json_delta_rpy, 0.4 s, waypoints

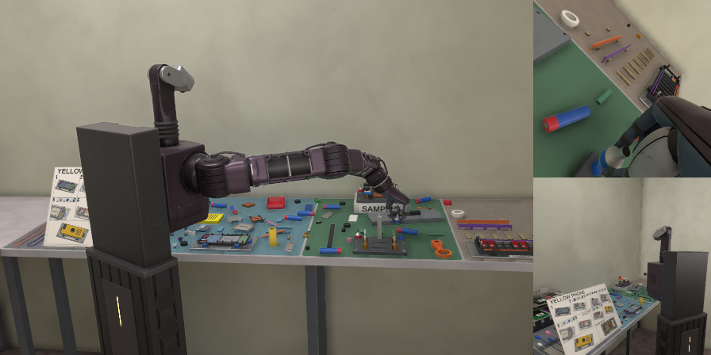R 623 -390 75, -1 2 -100, 57 -82 -2, 10, tips 13 22 105, 13 52 106, 5 37 61, -8 34 54, -18 33 49. Base. Camera -849 -1157 669, 72 64 -26, 65 -75 -5

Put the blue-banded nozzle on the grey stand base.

{"arm": {"position": {"x": -4.0, "y": -16.7, "z": -33.5}, "rotation": {"roll": -0.6, "pitch": -0.1, "yaw": -5.1}, "grip": 0.07, "thumb": {"thumb_x": 0.1, "thumb_y": 2.9, "thumb_z": -0.9}, "index": {"index_x": 0.1, "index_y": -2.7, "index_z": -0.6}, "middle": {"middle_x": -0.4, "middle_y": 0.1, "middle_z": -0.8}, "little": {"little_x": 0.2, "little_y": 0.0, "little_z": 0.2}}, "base": {"forward": -0.2, "left": 0.3, "turn_left": 0.0}}
